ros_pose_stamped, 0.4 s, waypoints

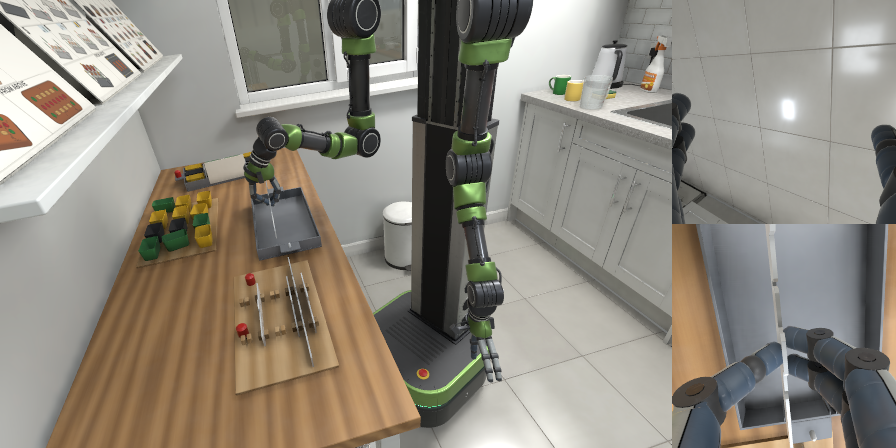R 437 -284 989, -16 -11 -98, -90 42 10, 0, tips 0 -7 144, 12 7 146, -12 6 146. L 196 383 596, 29 41 -87, -50 -71 -50, 126, tips 0 75 145, 12 -74 147, -12 -74 147. Base. Camera 882 720 1539, -48 -70 -53, -78 62 -10
right_pose: {position: {x: 0.4369, y: -0.2835, z: 0.9886}, orientation: {x: 0.537, y: -0.838, z: 0.004, w: 0.096}}
right_gripper: {position: 0.0000}
right_thumb: {thumb_x: 0.0000, thumb_y: -0.0074, thumb_z: 0.1439}
right_index: {index_x: 0.0115, index_y: 0.0065, index_z: 0.1463}
right_middle: {middle_x: -0.0115, middle_y: 0.0062, middle_z: 0.1461}
left_pose: {position: {x: 0.1957, y: 0.3827, z: 0.5960}, orientation: {x: -0.921, y: 0.291, z: -0.077, w: 0.247}}
left_gripper: {position: 0.1261}
left_thumb: {thumb_x: 0.0000, thumb_y: 0.0752, thumb_z: 0.1454}
left_index: {index_x: 0.0115, index_y: -0.0741, index_z: 0.1465}
left_middle: {middle_x: -0.0115, middle_y: -0.0741, middle_z: 0.1465}
base: {forward: 0.0000, left: 0.0000, turn_left: 0.000}

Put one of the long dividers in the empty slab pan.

right_pose: {position: {x: 0.4368, y: -0.2873, z: 0.9633}, orientation: {x: 0.541, y: -0.834, z: -0.008, w: 0.104}}
right_thumb: {thumb_x: 0.0000, thumb_y: 0.0136, thumb_z: 0.1320}
right_index: {index_x: 0.0115, index_y: -0.0134, index_z: 0.1353}
right_middle: {middle_x: -0.0115, middle_y: -0.0119, middle_z: 0.1366}
left_pose: {position: {x: 0.1956, y: 0.3829, z: 0.5959}, orientation: {x: -0.921, y: 0.291, z: -0.077, w: 0.247}}
base: {forward: 0.0000, left: 0.0001, turn_left: 0.000}
